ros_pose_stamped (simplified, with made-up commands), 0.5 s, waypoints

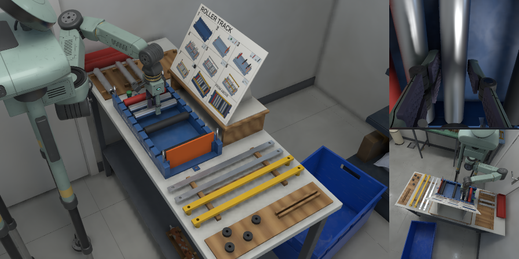R 536 8 60, 0 0 -100, 0 -100 0, 36. Base. Camera 37 -1104 1076, 38 62 -68, 86 -52 1
pose: {position: {x: 0.5364, y: 0.0082, z: 0.0598}, orientation: {x: -1.000, y: -0.002, z: -0.002, w: 0.002}}
gripper: {position: 0.0362}
base: {forward: 0.0000, left: 0.0000, turn_left: 0.000}

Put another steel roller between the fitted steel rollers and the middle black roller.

pose: {position: {x: 0.5426, y: 0.0402, z: 0.1015}, orientation: {x: -0.997, y: -0.080, z: -0.001, w: 0.003}}
gripper: {position: 0.0402}
base: {forward: 0.0000, left: -0.0002, turn_left: 0.000}
